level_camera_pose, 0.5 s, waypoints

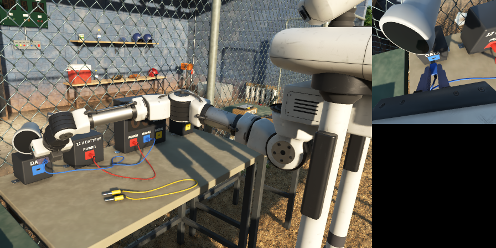R -453 395 885, -53 69 49, 68 0 74, 17. Base. Camera 500, 1 28 96, 100 -4 0
R387599471447569549568500574017 B500500500

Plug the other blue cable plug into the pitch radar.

R383611475448570548567500574000
